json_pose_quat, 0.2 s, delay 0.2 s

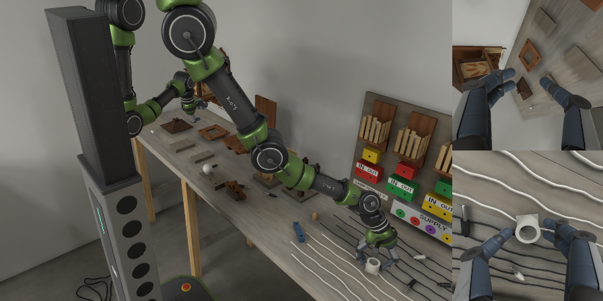R 496 -578 835, 0 1 -100, -43 90 1, 50, tips 0 -34 145, 12 33 147, -12 33 147. L 443 378 1054, 62 42 -66, -54 -38 -75, 40, tips 0 29 146, 12 -28 146, -12 -28 147. Base. Camera -332 -938 1711, 50 71 -50, 81 -59 -3
{"right": {"position": [0.496, -0.578, 0.835], "rotation": [0.001, -0.219, 0.976, 0.003], "gripper": 0.050, "thumb": [0.000, -0.034, 0.145], "index": [0.012, 0.033, 0.147], "middle": [-0.012, 0.033, 0.147]}, "left": {"position": [0.443, 0.378, 1.054], "rotation": [0.364, -0.807, 0.422, -0.196], "gripper": 0.040, "thumb": [0.000, 0.029, 0.146], "index": [0.012, -0.028, 0.146], "middle": [-0.012, -0.028, 0.147]}, "base": [0.000, 0.000, 0.000]}

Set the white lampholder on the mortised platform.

{"right": {"position": [0.496, -0.578, 0.830], "rotation": [0.002, -0.219, 0.976, 0.002], "gripper": 0.036, "thumb": [0.000, -0.026, 0.145], "index": [0.012, 0.025, 0.147], "middle": [-0.012, 0.025, 0.147]}, "left": {"middle": [-0.012, -0.027, 0.146]}}
